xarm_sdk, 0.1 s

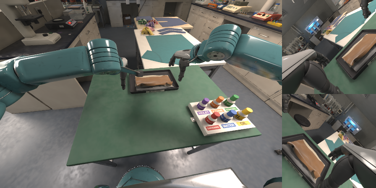R 550 -237 975, 14 0 -99, 99 10 14, 90, tips 15 -6 124, 21 99 126, 4 99 126. L 539 20 969, 17 0 -99, -98 11 -17, 90, tips 15 6 125, 21 -99 125, 4 -99 125. Base. Head -8 50. Camera 185 -11 1262, 64 -9 -77, -14 -99 0
right.set_servo_cartesian([549.8, -236.6, 975.0, 171.9, 0.9, 95.7])
right.set_gripper_position(793)
right.move_thumb(15.0, -5.6, 124.3)
right.move_index(21.2, 99.0, 125.7)
right.move_middle(3.7, 98.8, 125.6)
left.set_servo_cartesian([539.1, 19.8, 969.2, -170.2, 1.1, -96.3])
left.set_gripper_position(794)
left.move_thumb(15.1, 5.6, 124.8)
left.move_index(21.3, -99.5, 125.3)
left.move_middle(3.8, -98.8, 125.2)
base.move(0.0, 0.0, 0.0)
head.move(-8.0, 50.0)

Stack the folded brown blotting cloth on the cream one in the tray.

right.set_servo_cartesian([542.1, -232.5, 988.0, 172.9, 0.7, 95.7])
right.set_gripper_position(792)
right.move_thumb(15.1, -5.4, 125.2)
right.move_index(21.1, 99.0, 125.7)
right.move_middle(3.7, 99.0, 125.6)
left.set_servo_cartesian([527.3, 46.7, 982.2, -171.7, 1.2, -96.3])
left.set_gripper_position(792)
left.move_thumb(15.2, 5.5, 124.8)
left.move_index(21.3, -99.4, 125.3)
left.move_middle(3.9, -99.1, 125.2)
base.move(-0.1, -0.2, 0.0)
head.move(-8.1, 50.0)
